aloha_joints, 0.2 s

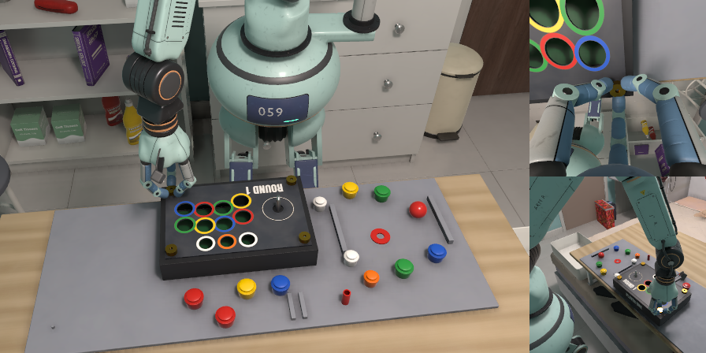R joints 32 30 120 9 24 81, 342 -227 857, 1 -1 -100, -52 -86 0, 14, tips 0 -15 146, 14 5 146, -12 9 147. Torso joints 283. Base. Camera 1059 -87 1583, -71 4 -70, 5 100 1
[0.554, 0.524, 2.088, 0.161, 0.415, 1.418, 0.10, 0.000, -0.015, 0.146, 0.014, 0.005, 0.146, -0.012, 0.009, 0.147, 0.283, 0.000, 0.000, 0.000]

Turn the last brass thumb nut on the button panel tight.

[0.555, 0.520, 2.092, 0.159, 0.416, 1.576, 0.00, 0.000, -0.005, 0.141, -0.005, 0.005, 0.137, -0.001, -0.006, 0.138, 0.283, 0.000, 0.000, 0.000]
